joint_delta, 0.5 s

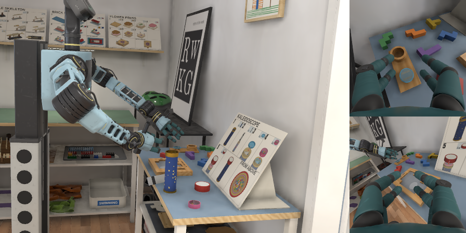R joints 40 77 -87 128 68 14 89, 396 -97 147, 53 81 -23, 77 -58 -26, 26, tips 18 -21 131, 19 21 131, -19 21 131, -19 -21 131. L joints 45 76 -77 104 -148 12 -46, 547 313 80, 75 -30 -59, -37 -93 0, 54, tips 19 35 131, 19 -35 131, -19 -35 131, -19 35 131. Torso joints 691. Camera 280 -1559 501, 13 98 -17, 99 -12 5

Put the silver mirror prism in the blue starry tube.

R349538435460448846273501t500500500i500500500m500500500r500500500 L500500500500500501500499t500500500i500500500m500499500r500500500
